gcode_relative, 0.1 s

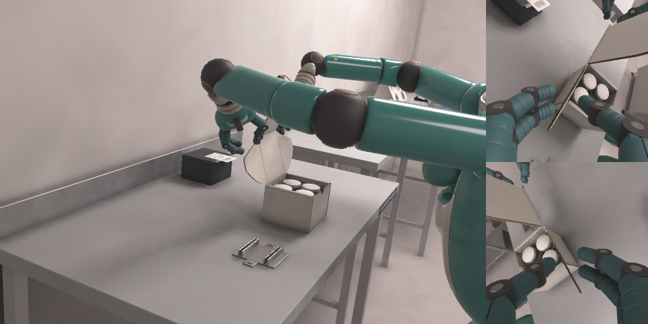R 572 -188 1067, 9 69 -71, 73 -53 -42, 25, tips 0 -21 146, 12 20 146, -12 20 146. L 596 46 1067, -8 -71 -70, -83 -34 43, 25, tips 0 21 145, 12 -21 147, -12 -21 147. Base. Camera 227 1154 1355, 31 -91 -28, -93 -35 9

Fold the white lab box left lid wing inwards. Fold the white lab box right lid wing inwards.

T1 G91 G1 X-3.9 Y3.6 Z-8.0 A-0.5 B0.2 C-1.0 S24.2
T1 M100 (thumb) 0.0 1.1 -1.3
T2 G91 G1 X-2.6 Y-1.1 Z-8.1 A0.8 B0.7 C1.0 S24.0
